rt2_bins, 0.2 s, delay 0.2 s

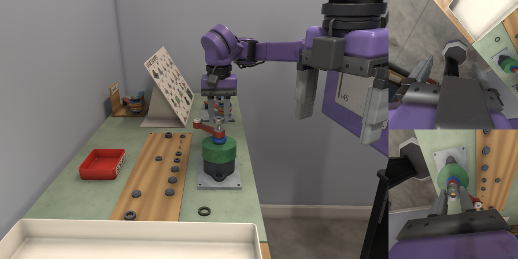R 443 -155 171, 0 0 -100, 98 -19 0, 31. L 374 282 333, 0 0 -100, 38 -92 0, 94. Base. Camera 616 648 500, -11 -91 -41, -99 14 -3

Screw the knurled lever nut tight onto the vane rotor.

0 128 128 123 128 128 128 197 128 128 128 128 128 128 0 128 128 128
